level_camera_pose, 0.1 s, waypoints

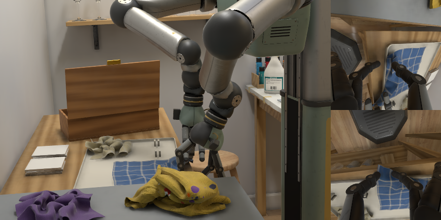R 54 473 1531, -9 100 -1, 5 -1 -100, 24, tips 0 -22 145, 23 103 129, 0 20 147, -23 101 131. L 43 473 1343, -46 89 -2, -89 -46 -4, 25, tips 0 22 145, 23 -103 129, 0 -20 147, -23 -101 131. Base. Camera 511, -1 22 98, 100 5 0
R514618633491600499505499400024t500500500i500500500m500500500r500500500 L511618586454589498411454496025t500500500i500500500m500500500r500500500 B500500500

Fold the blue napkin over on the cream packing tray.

R514618633491600499505499400039t500492500m500508500r500503497 L513618586454589498411454496039t500508500m500492500r500498498
